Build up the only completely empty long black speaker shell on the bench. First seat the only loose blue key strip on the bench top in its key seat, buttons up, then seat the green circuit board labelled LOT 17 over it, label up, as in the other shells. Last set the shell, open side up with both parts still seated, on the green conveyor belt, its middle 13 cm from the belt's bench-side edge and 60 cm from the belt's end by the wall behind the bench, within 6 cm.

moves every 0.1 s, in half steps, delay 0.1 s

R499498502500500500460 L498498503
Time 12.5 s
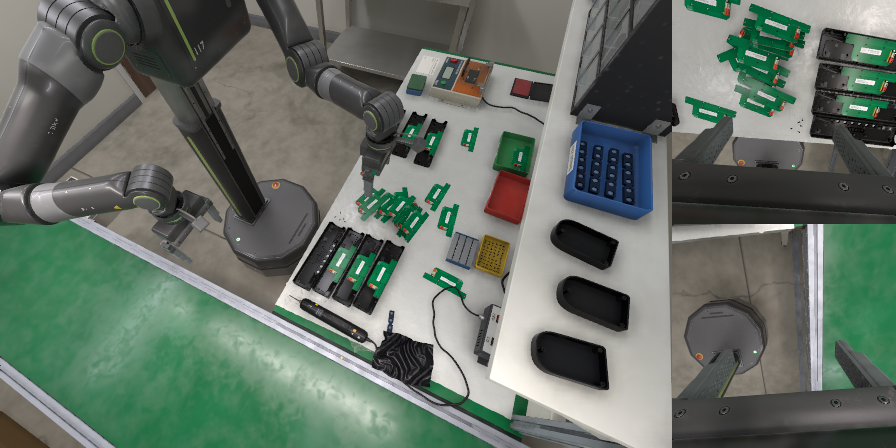C561 R406661332500600500457500410110e333607329 L514664377500600500457500410110e470617435

R508498498498502499460 L503492509498500499500
R520498492497506498460 L512484515498500496500
R542500480493514496500 L526472530497500493500
R569502465489522495500 L540456544495500489500
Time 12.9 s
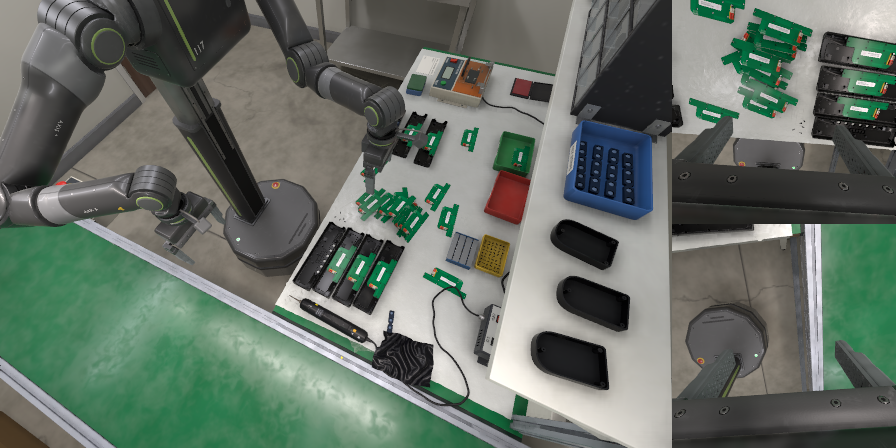C561 R409661330501600499454499411103e334609329 L516661379502600499457500410110e470618436

R590502457487528494460 L552446555493500486500
R596500454486530493460 L557440558493500486500
R597500452484530492461 L558438561493500486500
R596500451484530492500 L558436561494500484500
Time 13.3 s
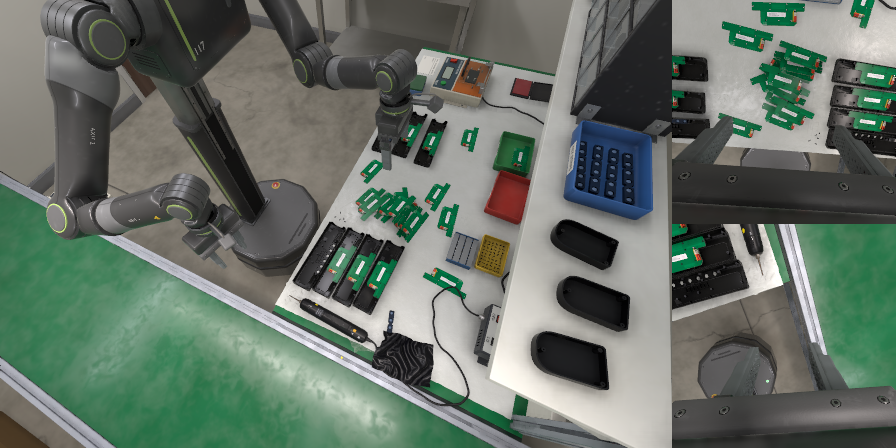C561 R429662320505599489436494423045e353628333 L528650390512599494457500410110e473622442

R596500451484532492500 L556436560494500484500
R596498451484532492500 L557436558492500483500
R595490455484530492500 L559436559491500484500
R593480462484528492500 L558436561493500486500
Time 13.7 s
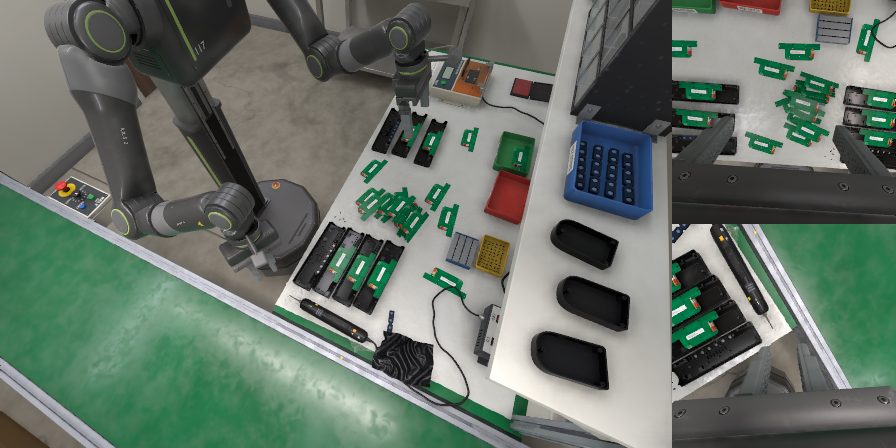C561 R450662309506597477420491441028e378638338 L541636403524596488457500410110e481623450

R592470470484528492500 L558436561494500484500
R592460478486526493500 L558436561494500484500
R590450484486524493500 L556434560491500484500
R587442489486524493500 L556434560491500484500
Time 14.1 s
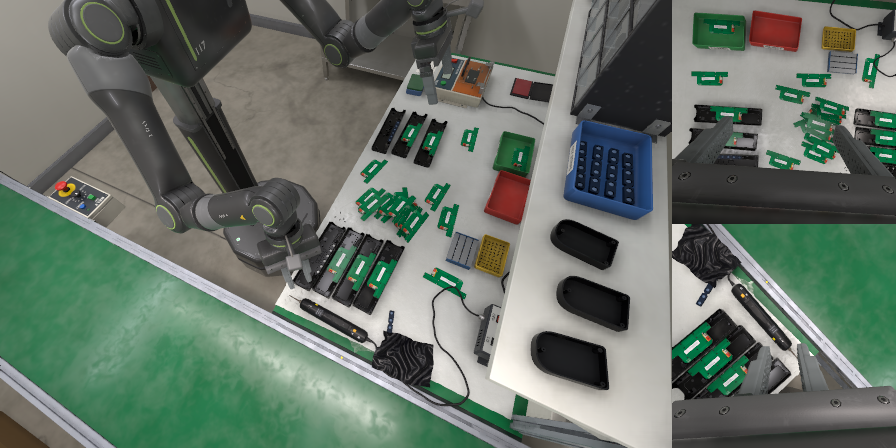C561 R471655302505594466409491459028e402637341 L554622416535592483457500410110e492620460

R587438493487524491500 L556438560494500484500
R587438493488524492500 L552440555493500486500
R587438493487524494500 L540452544493500488500
R587438493487524494500 L528468531496500492500
